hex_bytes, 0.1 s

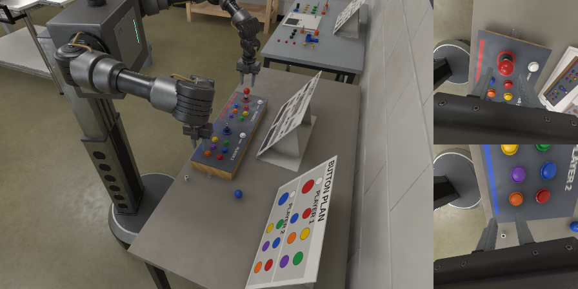R -80 792 787, 1 100 0, 96 -1 -28, 32. L 149 752 1202, 0 100 0, 93 0 -37, 46. Base. Camera 907, -1 70 71, 100 1 0

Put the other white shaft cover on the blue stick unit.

70E7A387A800800800B63800800800800800800942800800800
